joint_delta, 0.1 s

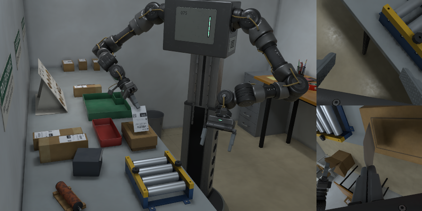R joints 20 52 -44 119 -54 -13 -23, 379 -179 997, 15 68 -72, -51 -57 -64, 0. L joints 23 45 -53 114 -35 -67 -85, 485 274 952, 58 3 -82, 0 -100 -4, 110. Torso joints 946. Base. Camera 1661 596 1570, -83 -43 -35, -47 88 4

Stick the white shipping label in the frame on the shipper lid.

R488490495481514496474499 L500500500501500498500500 B500500500
